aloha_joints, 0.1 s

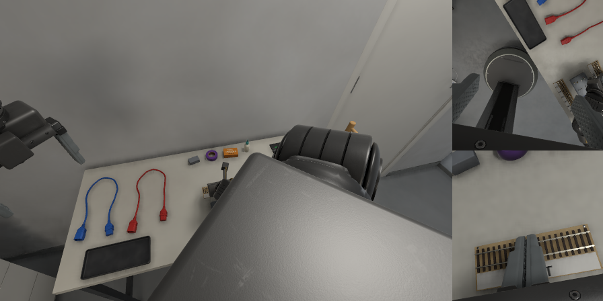R joints -14 40 -32 106 43 -63 -130, 371 -469 31, 46 -46 -76, -71 -71 0, 1. L joints 137 -12 -116 89 -53 46 -164, 451 -73 504, 0 0 -100, 0 -100 0, 110. Torso joints 901. Camera 91 -67 795, 35 -57 -74, -85 -52 0
[2.385, -0.213, -2.023, 1.548, -0.917, 0.805, -2.863, 1.00, -0.249, 0.690, -0.566, 1.844, 0.749, -1.102, -2.264, 0.01, 0.901]

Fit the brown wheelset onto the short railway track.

[2.385, -0.213, -2.024, 1.548, -0.917, 0.805, -2.863, 1.00, -0.250, 0.687, -0.563, 1.836, 0.738, -1.096, -2.256, 0.00, 0.901]
